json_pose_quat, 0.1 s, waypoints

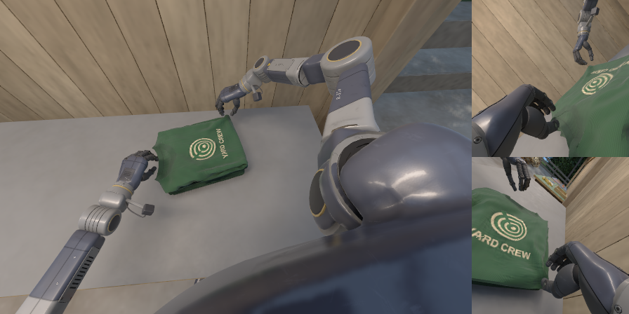R 617 -269 132, 6 12 -99, 45 88 14, 24, tips 15 27 124, 21 66 125, 4 66 125, -12 67 122, -28 68 109. L 511 81 131, 52 -36 -77, -61 48 -63, 18, tips 15 -30 125, 21 -63 126, 4 -63 126, -13 -64 122, -28 -66 109. Base. Head -28 58. Camera 94 -33 687, 46 -25 -85, -47 -88 0
{"right": {"position": [0.617, -0.269, 0.132], "rotation": [0.017, 0.232, 0.970, 0.068], "gripper": 0.024, "thumb": [0.015, 0.027, 0.124], "index": [0.021, 0.066, 0.125], "middle": [0.004, 0.066, 0.125], "ring": [-0.012, 0.067, 0.122], "little": [-0.028, 0.068, 0.109]}, "left": {"position": [0.511, 0.081, 0.131], "rotation": [0.162, -0.416, 0.845, -0.295], "gripper": 0.018, "thumb": [0.015, -0.030, 0.125], "index": [0.021, -0.063, 0.126], "middle": [0.004, -0.063, 0.126], "ring": [-0.013, -0.064, 0.122], "little": [-0.028, -0.066, 0.109]}, "base": [0.000, 0.000, 0.000], "head": [-0.489, 1.014]}

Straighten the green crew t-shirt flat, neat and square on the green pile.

{"right": {"position": [0.616, -0.269, 0.131], "rotation": [0.016, 0.237, 0.969, 0.073], "gripper": 0.025, "index": [0.021, 0.067, 0.125], "middle": [0.004, 0.067, 0.125], "ring": [-0.013, 0.067, 0.122]}, "left": {"position": [0.460, 0.091, 0.116], "rotation": [0.155, -0.343, 0.845, -0.379], "gripper": 0.019, "index": [0.021, -0.064, 0.125], "ring": [-0.013, -0.063, 0.122], "little": [-0.028, -0.065, 0.109]}, "head": [-0.488, 1.014]}
